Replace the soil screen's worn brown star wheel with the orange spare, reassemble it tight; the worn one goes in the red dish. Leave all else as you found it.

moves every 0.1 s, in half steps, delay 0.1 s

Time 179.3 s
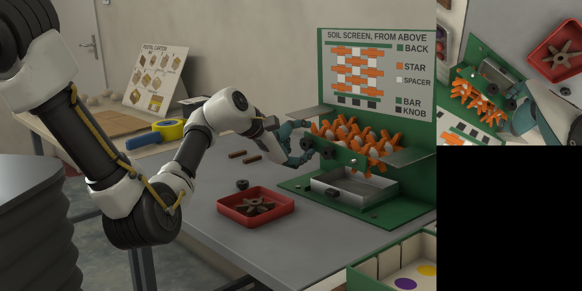C517 R539579516582500557500600500050t515517624i524579625m507584626r490541566l479539560e460577426

R476478532i499496500m499495499
R484468519i499493500m500495499
R494462505500500500500i499492500
R503462493i499490500
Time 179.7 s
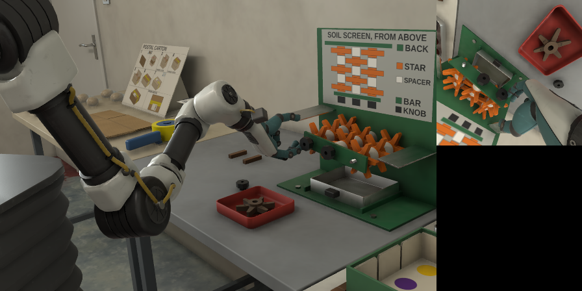C517 R534575522582500557500600500049t515517624i524582626m506578625r490541566l479539560e456577434

R516464474i500491499m500499500
R527474458
R533494449
R532510452i501503500
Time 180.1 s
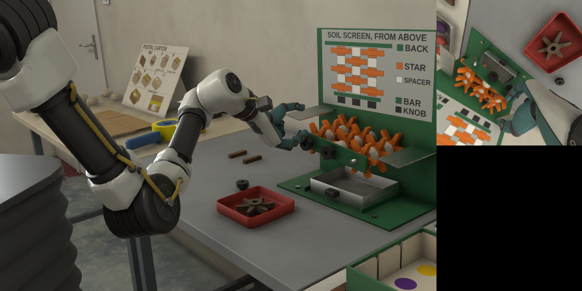C517 R537569517582500557500600501042t515517624i523572625m505576625r490541566l479539560e460576432

R526528464i500504501
R516538481i500504501m502508502
R504540499m501510502
R495536514m501511503
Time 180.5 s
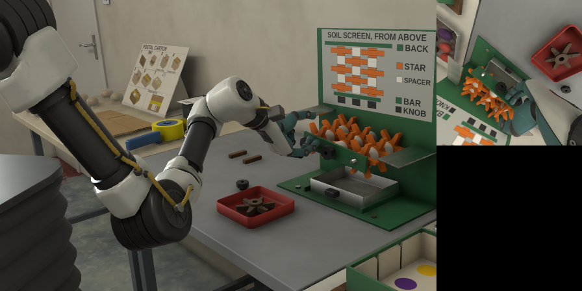C517 R542574510582500557500600500042t515517624i523576626m507571624r490541566l479539560e465576423

R482526530m500510502
R474516539m499507501
R476506532m498502500
Rm498497500
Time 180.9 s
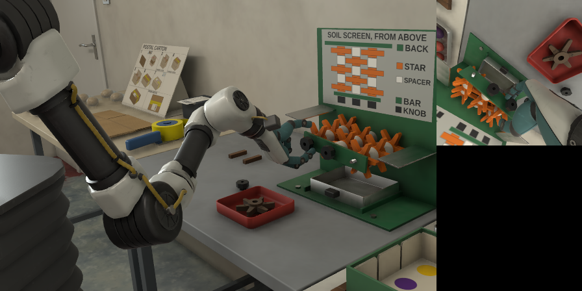C517 R539579515582500557500600499049t515517624i524578626m507584626r490541566l479539560e461577426

Rm499495499
Ri499497499m500495499
Ri499496499m500496499
R490494507m500497500
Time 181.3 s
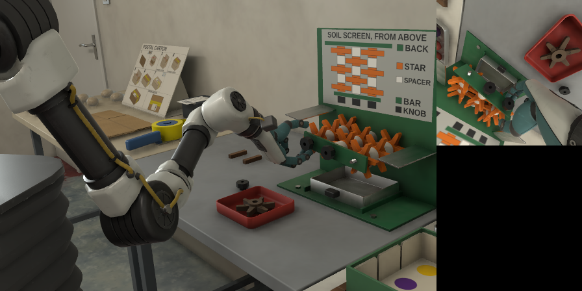C517 R539579516582500557500600500048t515517624i524579626m506580625r490541566l479539560e459577428

R479490522m500497500
R475480530i499496499
R477472526i499493499
R488464514i499491499
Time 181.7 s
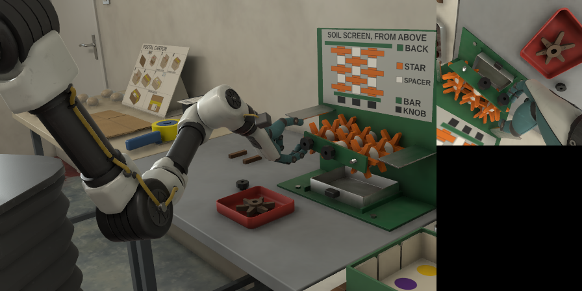C517 R536578520582500557500600500048t515517624i524582625m506576625r490541566l479539560e456577432

R497460500i499490500
R510462483
R521468465
R529486455i501499500
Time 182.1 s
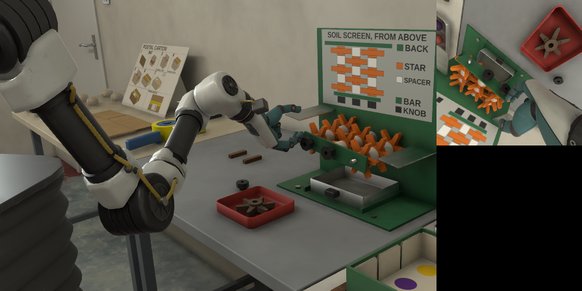C517 R536571520582500557500600500043t515517624i522571625m506576625r490541566l479539560e457576434

R531502451i501502500
R530518459i501504500m501502500
R523534474i501505500m502507501
R511540492m502509502
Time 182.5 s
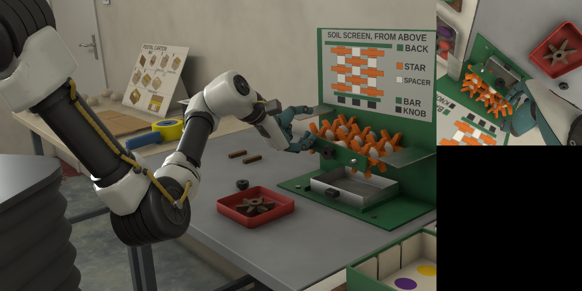C517 R541571511582500557500600500040t515517624i523574625m506569623r490541566l479539560e465575425

R500538507m501511503
R488530524m500511503
R476518535
R467506543
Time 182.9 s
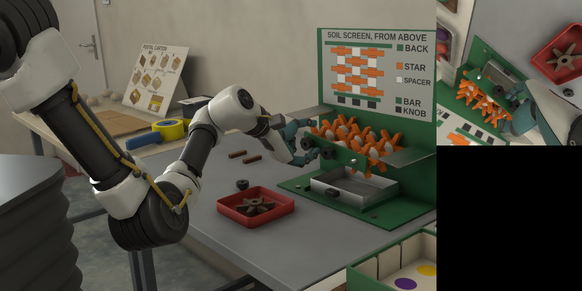C517 R542578512582500557500600499047t515517624i524577625m508582626r490541566l479539560e463576424

R464496546m498498500
R471486538i499499500m499496499
R480474527i498495500m499495499
R491464511i498493500m500496499
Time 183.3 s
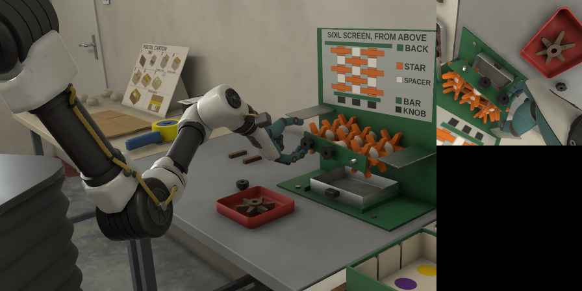C517 R536578521582500557500600500050t515517624i525582625m506580626r490541566l479539560e457577432

R497460500i499491500
R508460484i499491500
R520468466i500492499
R529484452i501496499
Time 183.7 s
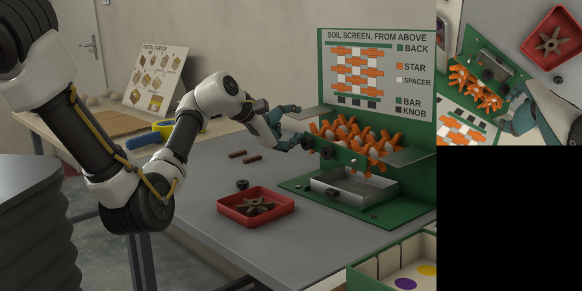C517 R536571521582500557500600501044t515517624i522574625m506577625r490541566l479539560e457576435

R534504448i502500500
R531518458i501504501
R522534472
R510540490i500504500m501509502
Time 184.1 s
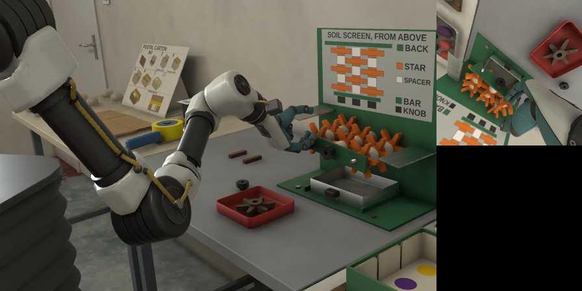C517 R541571511582500557500600500041t515517624i523574625m506570623r490541566l479539560e465575425

R500540507m501510503
R488534524m500511503
R474522536
R466508545
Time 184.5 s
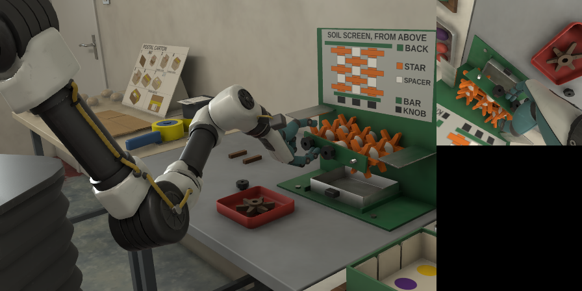C517 R542578513582500557500600500047t515517624i523577625m508581626r490541566l479539560e463576424

R464496546m499498500
R471484538i500498500m499496499
R480472527m500495499
R486474518i499493500m500496499
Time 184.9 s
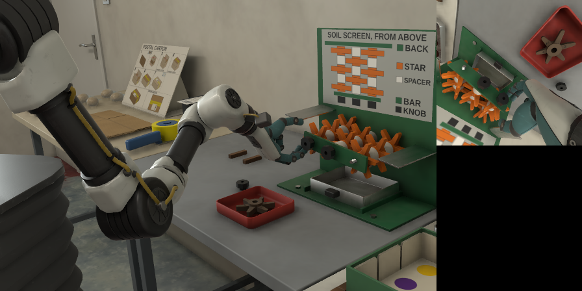C517 R536578521582500557500600500049t515517624i524581625m506580626r490541566l479539560e456577433

R486492515i499493500
R492512506
R503530490i500499500
R516534471487500492500i500502500
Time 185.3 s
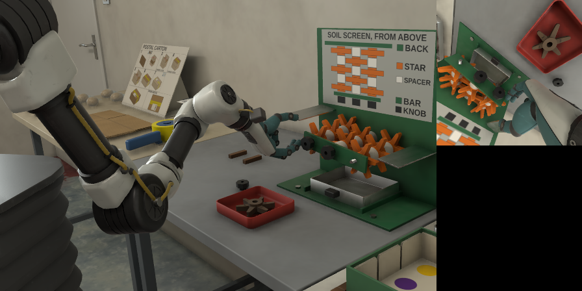C517 R534577524582500557500600500044t515517624i523574626m506577625r490541566l479539560e454576436

R527526458465500476500
R526512464446500463500
R512504479438500458500
R501496494446500463500t500505500i500495500m500495500
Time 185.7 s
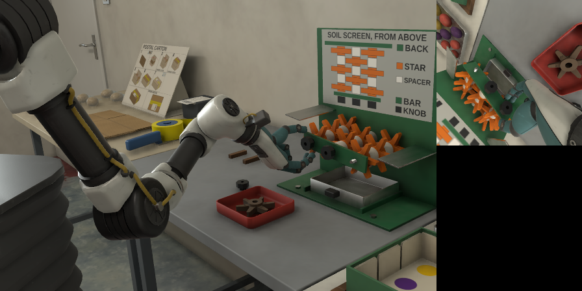C517 R539583517582500557517595475045t515517624i523576626m506577625r490541566l479539560e455577433

R496494501464500474500
R497496500479502485500t500505500i500495500m500495500
R498498497490502493500t500504500i500495500m500495500
Rt500504500i500495500m500495500
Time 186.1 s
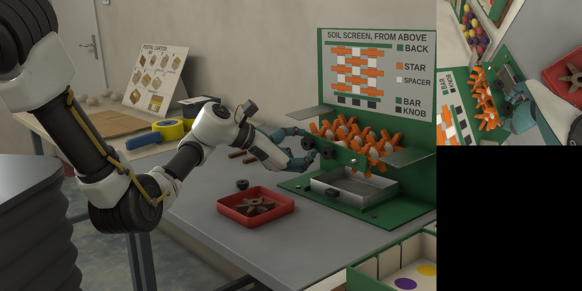C517 R539583517582500557532583453034t515522624i523571626m506571625r490541566l479539560e452577437

R497494500t500504500i500494500m500495500
Rt500504500i500494500m500495500
Rt499499500i500499500m500495500
Rt501520494i499489496m499491496r500500499l500501499
R498494501503500500500t504540483i497479492m499482491r500500497l501500497
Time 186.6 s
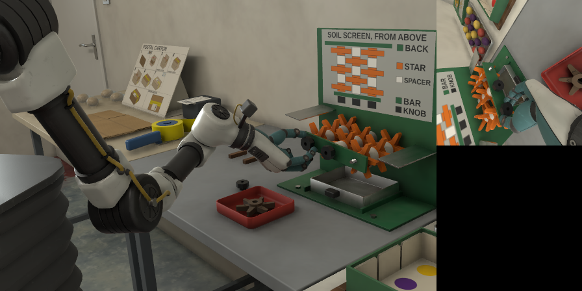C517 R539583517582500557532582453027t515525625i524566626m506566626r490541566l479539560e452577438

R497494500519500513500t505543479i497476490m499480489l501500497
R497496500539500526500t504537483i497479492m500483492r500500497l501501497
R498496497551500533500r500500497l501500497
R498496497552498534500t507536484m499483492r500500497l500500498
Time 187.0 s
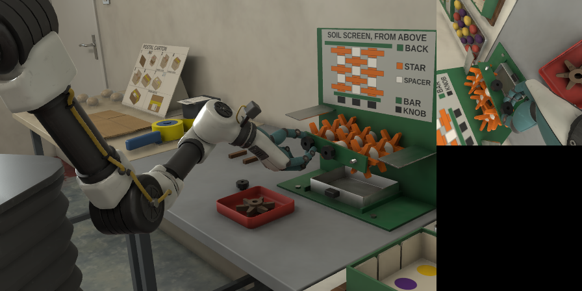C517 R539583517582500557525590463021t513528624i525565625m506564625r490541563l479539556e453577436

R497496500553498536500r500500497l500500498
R497496500553500536500t510541479i496477490m498480490r500500497l500500498
R497496500553500536500t509536483i496479492m499482492l500501498
R497498500552500534500t510541479i496477490m499480490r499501498
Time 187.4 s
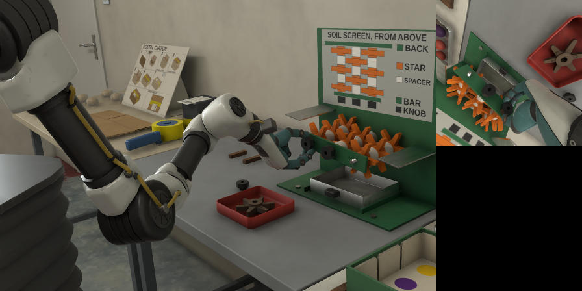C517 R539582517582500557501600498021t512529624i525565625m506564625r491540559l479540553e459577429

R496498498553500536500t512545475i495474489m499478489l500501499
R497498500553498536500t513549470i495472487m499475486l500501499
R496498498553498536500t515548470i494472487m501476487r500501499
R494496499549500534500l500501499
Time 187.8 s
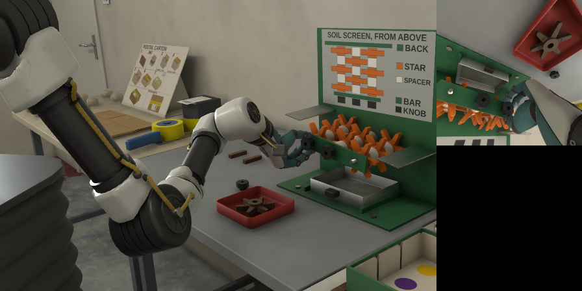C517 R540582517582500557477592533019t509529623i524564625m502563624r490541557l478541552e466576418

R496496498534500523500t518548470r500501499
hold
hold
Rt520549469m496475486r500501500
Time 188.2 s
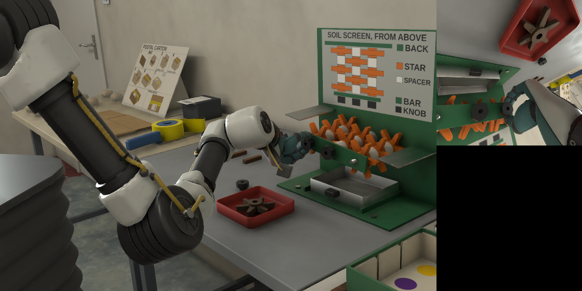C517 R539583517582500557463577552020t507529623i523564625m509564624r490542556l478542551e470575411

hold
Rt512528490i498485495m498487494
R496496498498500497500t499500500i501500500m503499500r500499500
R496496498496500495500t500498500i500502500m504502500
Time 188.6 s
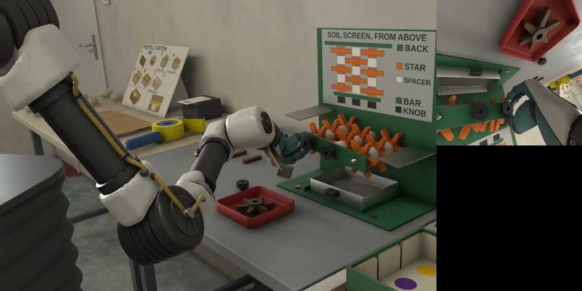C517 R539583517582500557463577552020t507529623i523564625m505564625r490543556l478542551e470574411

R497496500495500496500t500496500i500504500m503504500
R490496493t503489500i499510500m502510500r500499502l500499501
R475496483499500498500t506487501i500514500m499514500l501497503
R458500483500506510500t506492501i500508500m499507500r500499506l500499504
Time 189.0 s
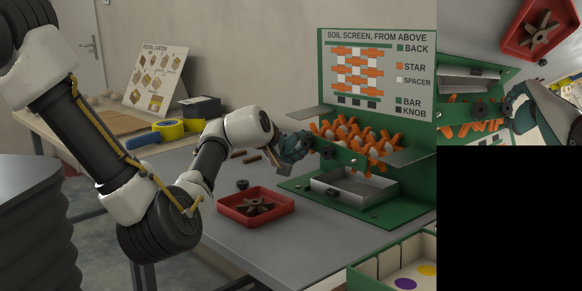C517 R539582517582500557465579550032t507523623i523570625m509570625r490542557l478542551e469575411

R447502499501516532500t504498501i500501500m498502500r500499504l500499503
R443504517500526552500t503504500i500496500m498496500l500501504
R445506530500530562500r500500502l501499504
R451508535500532564500r500500502l501499504
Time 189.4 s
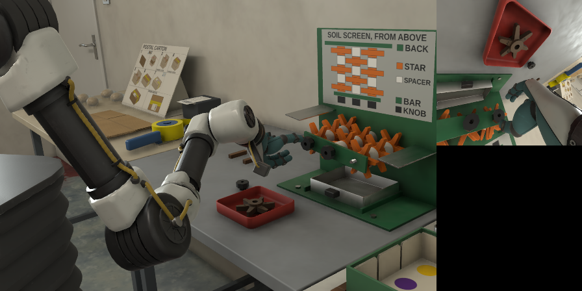C517 R530584515586516549456571554045t514516624i523576625m507577625r490540562l478540556e464577414

R457510536499530567500r500500502
R458510538498530568500r500500502
R460510536496530567500r500500502
R461512538496528567500
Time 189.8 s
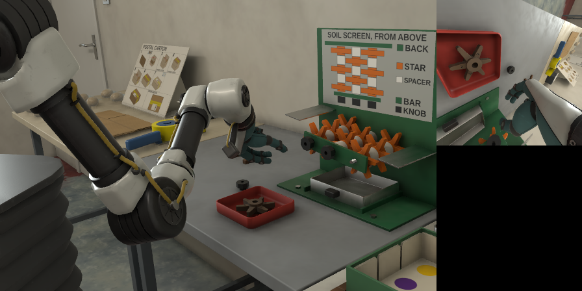C517 R521588522578555531441548565041t515519624i523575625m506574625r490540564l479539559e463575429

R464514539495526568500
R465516537492524567500
R465518537489522567500
R466522539488520565500
